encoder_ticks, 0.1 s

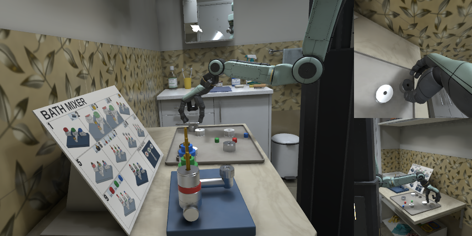R joints 80 5 96 2 -64 -3, 198 -522 62, 0 0 -100, 22 -98 0, 54, tips 20 20 149, 31 92 150, 8 93 150, -13 48 80. Torso joints 753. Base. Camera 1104 140 337, -75 -62 -23, -63 78 -7
2957,2100,3141,2066,1324,2015,54,20,20,149,31,92,150,8,93,150,-13,48,80,753,0,0,2048

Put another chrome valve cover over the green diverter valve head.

2957,2098,3109,2067,1358,2014,54,20,19,149,31,92,150,8,93,150,-13,48,80,753,0,0,2048
